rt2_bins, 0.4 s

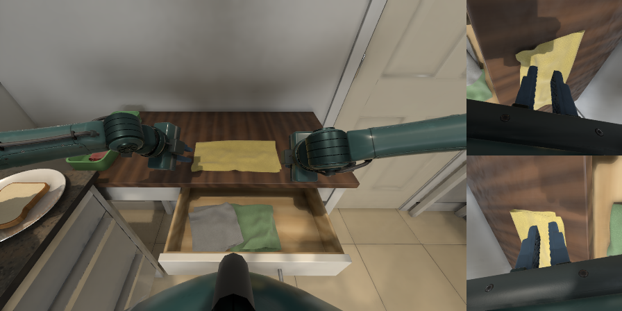R 488 -159 921, 66 0 -75, -75 0 -66, 13. L 517 136 920, 56 -34 -76, 79 -8 61, 20. Base. Head 0 42. Camera 113 0 1279, 74 0 -67, 0 -100 0

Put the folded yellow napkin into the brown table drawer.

0 97 107 159 128 152 127 224 115 137 150 152 149 118 200 128 128 128 128 128
